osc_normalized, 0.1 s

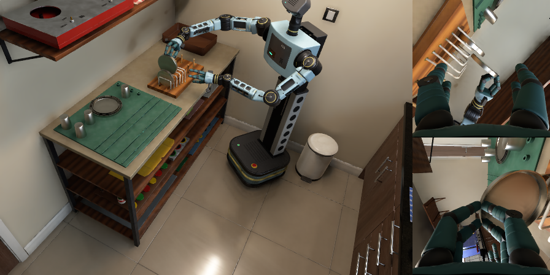R 693 -336 1087, 77 60 -23, -20 -11 -97, 0, tips 18 -6 130, 19 6 130, -19 8 131, -19 -6 131. L 583 -199 995, 76 -64 -10, 48 45 75, 112, tips 19 66 131, 19 -66 131, -19 -66 131, -19 66 131. Base. Camera 1343 1241 2128, -38 -59 -72, -89 45 10

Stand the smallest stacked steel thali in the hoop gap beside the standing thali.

[0.002, 0.000, -0.010, 0.000, 0.000, 0.000, 0.99, 0.000, 0.000, 0.000, 0.000, 0.000, 0.000, 0.000, 0.000, 0.000, 0.000, 0.000, 0.000, 0.000, 0.000, 0.000, 0.000, 0.000, 0.000, -1.00, 0.000, 0.000, 0.000, 0.000, 0.000, 0.000, 0.000, 0.000, 0.000, 0.000, 0.000, 0.000, 0.000, 0.000, 0.000]
